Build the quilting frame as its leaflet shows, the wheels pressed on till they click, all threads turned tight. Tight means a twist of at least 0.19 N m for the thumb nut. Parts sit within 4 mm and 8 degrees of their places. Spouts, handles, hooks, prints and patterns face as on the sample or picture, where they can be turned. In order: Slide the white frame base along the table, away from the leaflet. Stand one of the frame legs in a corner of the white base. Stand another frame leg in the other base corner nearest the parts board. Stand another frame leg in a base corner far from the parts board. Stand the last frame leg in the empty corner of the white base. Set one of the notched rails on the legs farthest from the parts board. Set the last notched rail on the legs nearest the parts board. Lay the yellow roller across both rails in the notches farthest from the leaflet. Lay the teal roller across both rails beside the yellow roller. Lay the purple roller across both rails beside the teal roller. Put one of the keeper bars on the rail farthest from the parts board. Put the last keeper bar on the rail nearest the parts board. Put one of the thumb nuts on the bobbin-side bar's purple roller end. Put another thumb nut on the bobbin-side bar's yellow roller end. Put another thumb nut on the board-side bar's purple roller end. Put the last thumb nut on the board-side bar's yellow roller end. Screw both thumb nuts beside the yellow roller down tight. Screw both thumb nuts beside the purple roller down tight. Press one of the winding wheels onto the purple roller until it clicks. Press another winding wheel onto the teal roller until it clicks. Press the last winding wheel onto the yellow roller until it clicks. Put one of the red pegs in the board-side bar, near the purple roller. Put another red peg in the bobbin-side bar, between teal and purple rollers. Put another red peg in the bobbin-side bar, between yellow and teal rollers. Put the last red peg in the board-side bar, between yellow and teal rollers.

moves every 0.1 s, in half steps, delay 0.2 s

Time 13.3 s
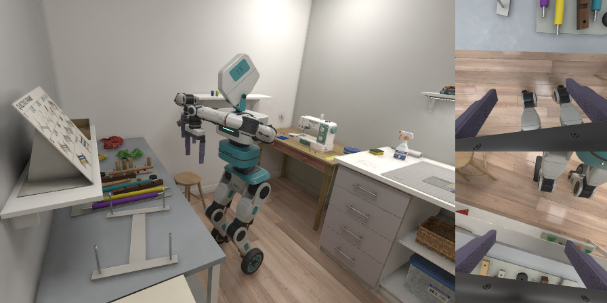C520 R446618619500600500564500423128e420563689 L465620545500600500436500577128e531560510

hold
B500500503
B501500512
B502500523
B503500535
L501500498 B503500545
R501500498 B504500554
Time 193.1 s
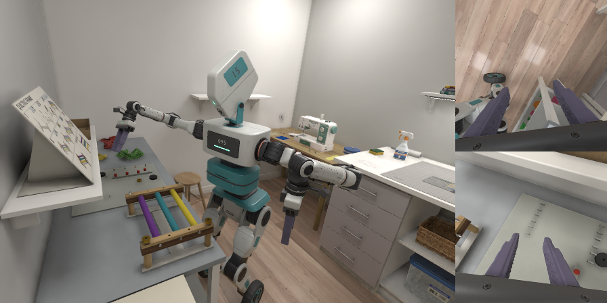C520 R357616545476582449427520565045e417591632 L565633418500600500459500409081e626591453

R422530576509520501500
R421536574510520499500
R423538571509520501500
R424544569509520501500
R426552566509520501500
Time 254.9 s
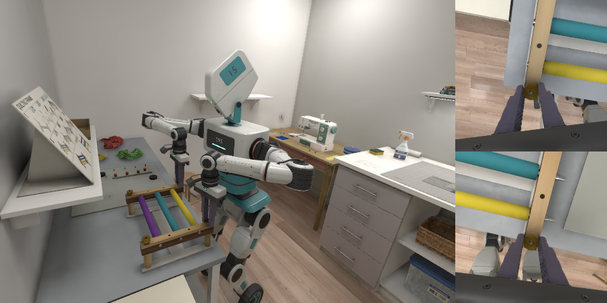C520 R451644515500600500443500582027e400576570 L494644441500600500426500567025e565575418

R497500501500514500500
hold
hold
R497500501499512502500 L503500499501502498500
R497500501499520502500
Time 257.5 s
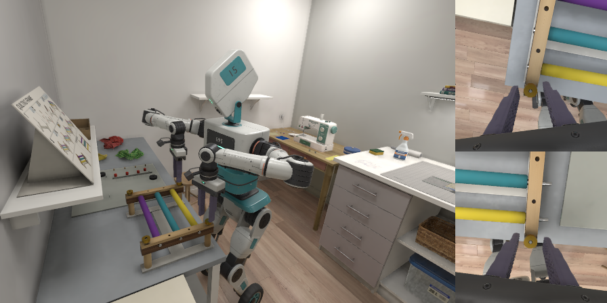C520 R447635513499600501454499589047e400572570 L490635439499600500423499564044e563572419

R411478442501474503500 L409484448499474502500e422480512
R408488443499474502500 L409492446499474502500
R407500445499474502500 L409500446500474500500
R409512446500474500500 L412510445500476500500
R413526451499478497500 L418518447498478499500
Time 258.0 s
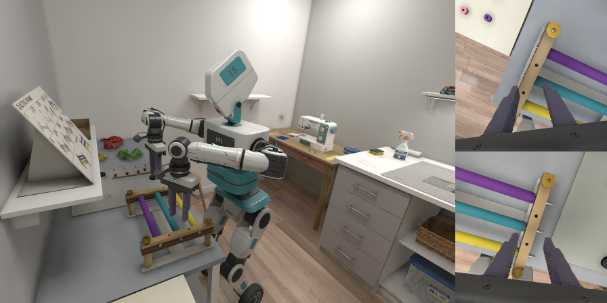C520 R423626498497600502434497575047e401571567 L465628426498600500410498543044e541568421

R423538457498480496500 L427528451498482499500
R444544472497484498500 L446534461497486501500
R468540483497490501500 L467534473497490501500
R486524493 L486522486
hold
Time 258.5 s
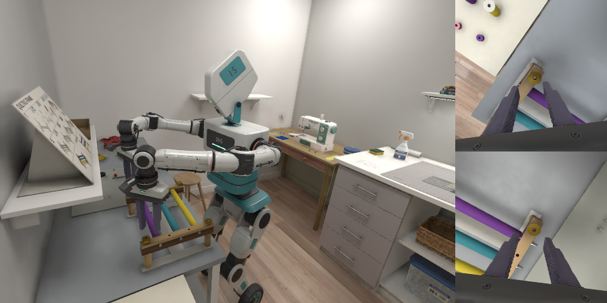C520 R402633486501600501421500561047e402577560 L445633413500600501403500525044e518572429

R500502500500500500500
hold
hold
R501510498500512500500 L498510499498486499500
R502522497497524501500 L498522499498474499500
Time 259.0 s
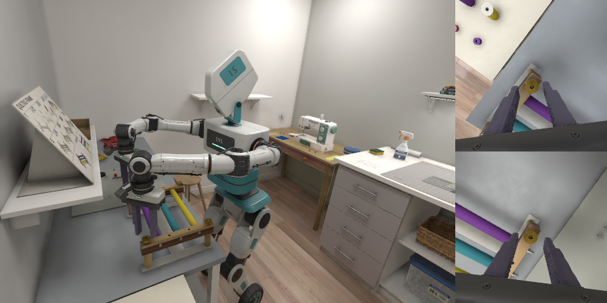C520 R400636485500600501419500559047e402578560 L443636411500600500403500523044e516573431

R501530496497518501500 L497532501500476500500
R498532499500506500500 L500532500500484500500
R500520500 L500520500
hold
R500500500
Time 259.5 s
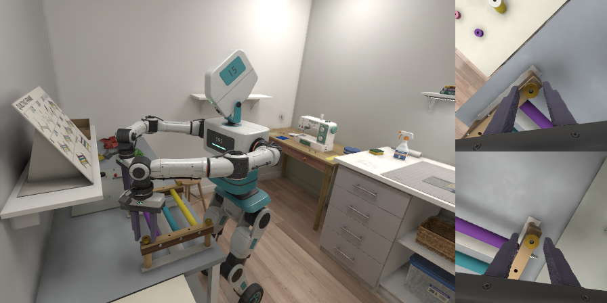C520 R400642485500600500427500568047e401581560 L443642411501600499400501507044e515576430

hold
R500500500500500500471 L500500500500500500474
hold
hold
hold
hold
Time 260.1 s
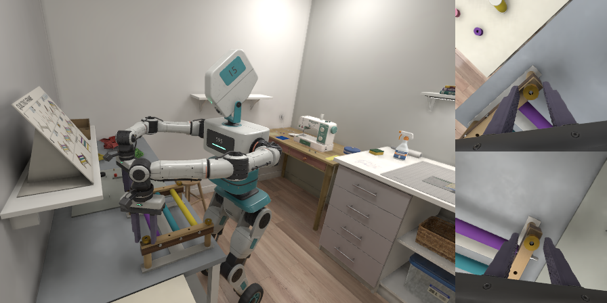C520 R400643485500600500427500568036e401581560 L443643411501600499400501506044e515576430

hold
R501500498500502500500 L500500500502502501500
R501500498500512500500 L500500500502512501500
R501500498498526499500 L500500500500526500500
R501500498498550499500e499494504 L500500500500550500500
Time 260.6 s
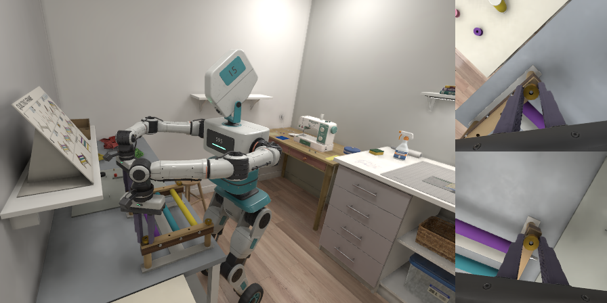C520 R400643485500600500428500569027e401581560 L443643411501600500400501508027e515576430

R501500498500570500500 L500500500500570500500
R501500498500580500500 L500500500500580500500
R501500498498582499500 L500500500500582500500
R501500498498584499500 L500500500500582500500
R500500500500578500500 L501500498501578498500
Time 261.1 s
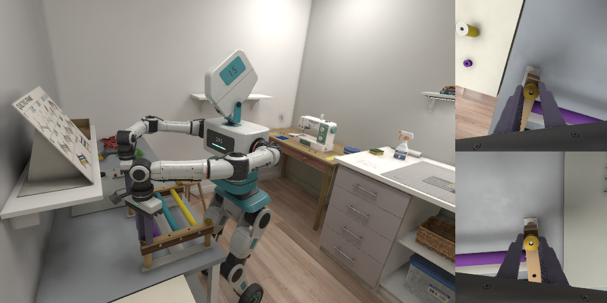C520 R400643485500600500477500597027e402580560 L443643411500600499421501561027e515577430

R500500500500548500500 L501500498501548498500
L501500498500516500500
hold
hold
R500500500500500500517 L501500498500500500517
